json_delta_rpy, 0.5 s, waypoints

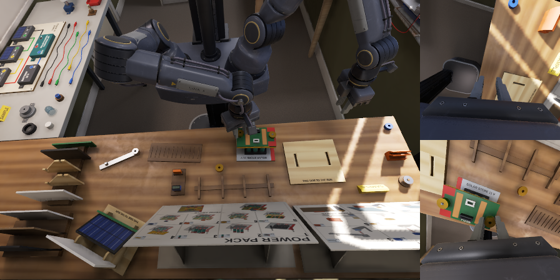R 369 103 959, 1 0 -100, 39 -92 0, 24. L 303 450 981, 0 0 -100, 99 17 0, 27. Base. Camera 787 77 1659, -49 -10 -87, 0 99 -11

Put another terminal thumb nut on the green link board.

{"right": {"position": {"x": 0.2, "y": 0.4, "z": -11.5}, "grip": 0.00}, "left": {"position": {"x": 0.0, "y": 0.2, "z": -0.1}}}
